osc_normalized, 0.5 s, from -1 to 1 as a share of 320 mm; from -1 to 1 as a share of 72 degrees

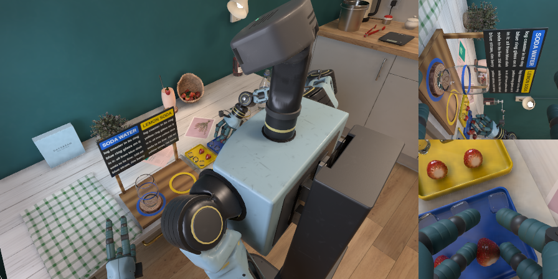R 467 -294 52, 26 54 -80, 90 -44 0, 13, tips 19 -14 131, 19 15 131, -19 18 132, -19 -17 132. L 312 308 166, 86 -51 -7, 3 -8 100, 112, tips 19 66 131, 19 -66 131, -19 -66 131, -19 66 131. Base. Camera -126 384 823, 53 -54 -65, -73 -68 -4

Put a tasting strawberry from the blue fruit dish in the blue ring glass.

[-0.025, 0.358, 0.174, -0.003, 0.000, 0.020, 0.77, 0.000, 0.000, 0.000, 0.000, 0.000, 0.000, 0.000, -0.011, -0.007, 0.000, 0.008, -0.004, -0.001, 0.000, 0.000, 0.000, 0.000, 0.000, -1.00, 0.000, 0.000, 0.000, 0.000, 0.000, 0.000, 0.000, 0.000, 0.000, 0.000, 0.000, 0.000, 0.000, 0.000, 0.000]
